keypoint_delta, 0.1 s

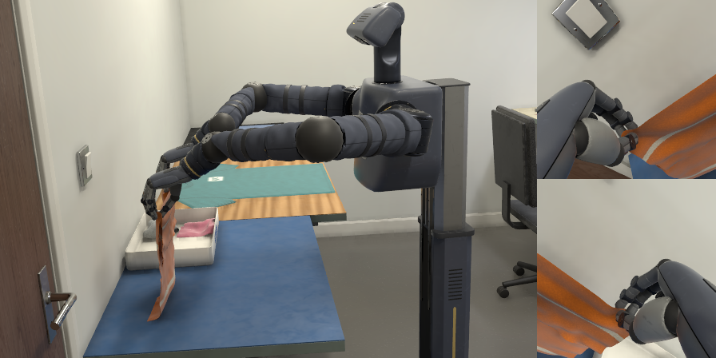R -297 474 1714, -28 96 -2, -96 -28 -8, 0, tips 15 43 122, 22 56 125, 4 55 124, -12 52 122, -28 54 109. L -292 474 1494, -28 96 1, 96 28 -4, 0, tips 16 -41 123, 21 -55 125, 5 -54 125, -13 -51 121, -27 -53 109. Base. Camera 748, -1 26 97, 100 6 0

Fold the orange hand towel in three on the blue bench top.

R497470500486497499487495499t501510496i499492497m500499500r500499500l500500500 L496469499488498501489496501t501488495i500508497m499502499r500499500l500500500 B500500500
